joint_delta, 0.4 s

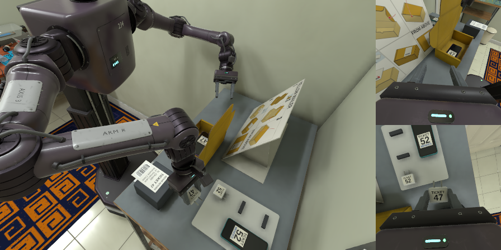R joints 91 60 -101 106 -74 -20 -18, 515 -312 105, 26 -13 -95, -45 -89 0, 45. L joints 41 58 -41 89 -64 25 -148, 539 183 149, 16 -81 -56, -98 -20 0, 60. Torso joints 778. Base. Camera 541 -556 682, -16 67 -72, 96 28 5

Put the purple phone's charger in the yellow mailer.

R531557489600516519366485 L500499499499500500499500 B500500500
